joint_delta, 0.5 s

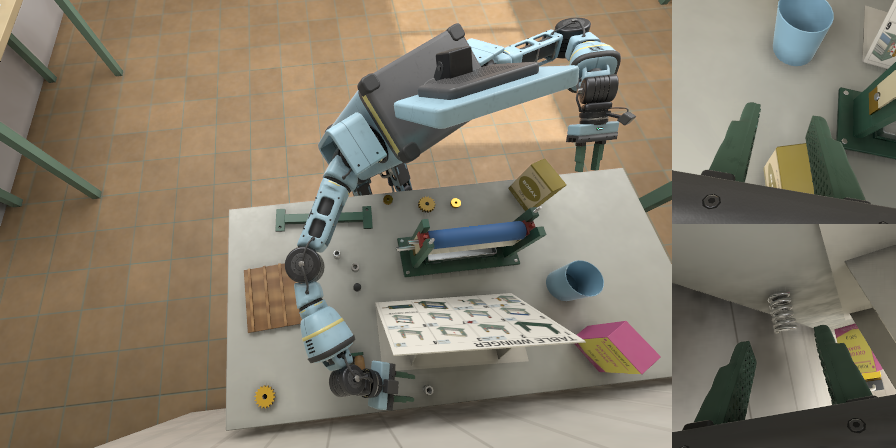R joints 92 63 -69 55 -42 58 -76, 643 -488 936, 58 61 -54, -72 69 1, 45. L joints 136 81 -89 131 -93 57 25, 479 283 1126, 66 -38 -64, -50 -87 0, 36. Torso joints 417. Base. Camera 473 -590 1962, -31 21 -93, 59 81 -2

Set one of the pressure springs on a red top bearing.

R494414499428488478483500 B500500500
